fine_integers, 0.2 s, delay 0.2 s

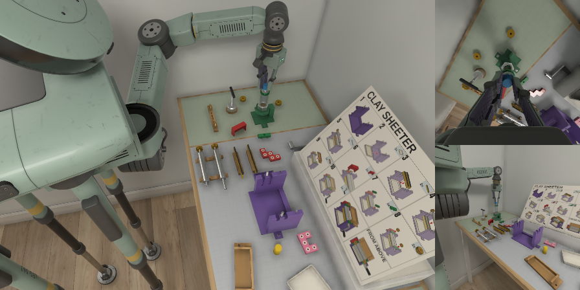R 713 160 174, 0 0 -100, 40 -92 0, 18. Base. Camera 207 -512 877, 26 56 -79, 90 -43 -1
71287,16033,17370,-30734,-6401,21,1849,0,0,0

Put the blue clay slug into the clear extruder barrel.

71288,16021,17392,-30739,-6429,5,4562,-1,1,0
